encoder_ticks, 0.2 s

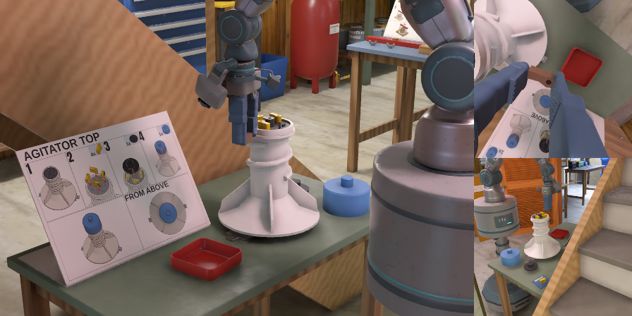R joints -32 27 120 -1 33 0, 422 242 265, 0 -1 -100, -53 85 -1, 33. Torso joints 255. Base. Camera -925 1052 778, 81 -48 -34, -51 -86 0
1685,2354,3410,2039,2427,2052,33,255,0,0,2048

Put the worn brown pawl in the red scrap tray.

1622,2421,3394,2053,2374,2035,28,255,0,0,2048
